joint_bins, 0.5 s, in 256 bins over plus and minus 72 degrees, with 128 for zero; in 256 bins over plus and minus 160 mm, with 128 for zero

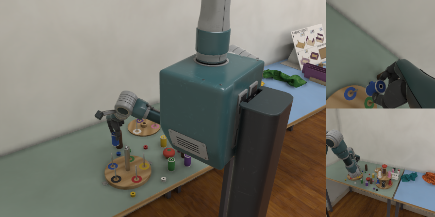R joints 16 13 -27 106 -7 -88 45, 536 -102 168, 0 0 -100, 95 -31 0, 13, tips 15 27 124, 16 66 125, 6 45 63, -10 43 56, -22 42 51. Torso joints 869. Base. Camera -274 576 885, 55 -67 -50, -78 -63 -1

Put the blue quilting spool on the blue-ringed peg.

130 128 120 123 127 132 134 0 128 128 128 128 128 128 128 128 128 128 128 128 128 128 128 128 128 128 128
